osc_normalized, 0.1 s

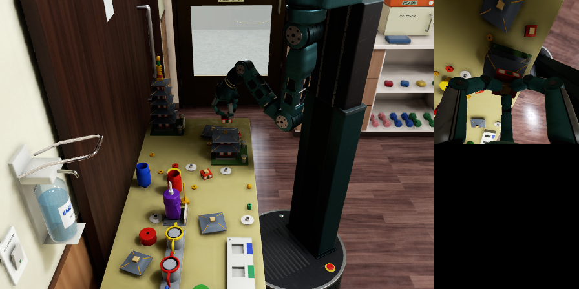R 208 -283 911, -1 0 -100, -74 67 0, 17, tips 0 -17 136, 15 9 136, -14 8 136. Base. Camera 951 1019 1808, -39 -72 -57, -88 48 -1

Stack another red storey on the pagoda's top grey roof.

[0.025, 0.023, -0.041, 0.000, 0.000, 0.000, 0.96, 0.000, 0.000, 0.000, 0.000, 0.000, 0.000, 0.000, 0.000, 0.000, 0.000, 0.000, 0.000]
